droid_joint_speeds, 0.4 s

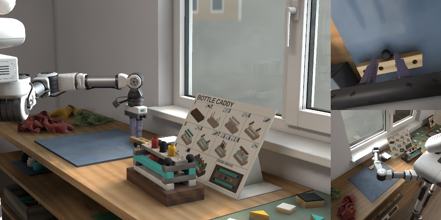R joints -55 95 88 95 84 91 141, 771 67 68, -1 0 -100, 1 100 0, 38. Torso joints 587. Base. Camera -251 -1674 538, 55 82 -18, 83 -56 0

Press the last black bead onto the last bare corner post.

[0.00, -0.02, 0.02, 0.00, 0.02, -0.02, 0.01, 0.65, 0.000, 0.000, 0.000, 0.000]
